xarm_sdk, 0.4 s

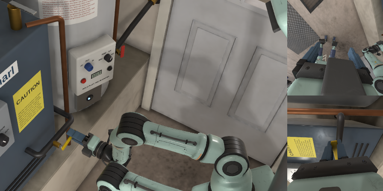R 376 -550 715, 71 -71 0, -16 -16 -97, 18. L 357 -63 961, 0 0 -100, 0 -100 0, 94. Camera 529 397 2040, -28 -61 -74, -95 29 12
right.set_servo_cartesian([376.3, -550.1, 715.2, -90.0, -13.2, -134.9])
right.set_gripper_position(160)
left.set_servo_cartesian([357.4, -63.1, 960.9, 180.0, 0.0, 0.0])
left.set_gripper_position(850)

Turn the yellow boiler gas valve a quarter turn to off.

right.set_servo_cartesian([377.4, -550.9, 691.8, -89.8, 7.6, -134.9])
right.set_gripper_position(4)
left.set_servo_cartesian([357.9, -63.6, 960.8, 180.0, 0.0, 0.0])
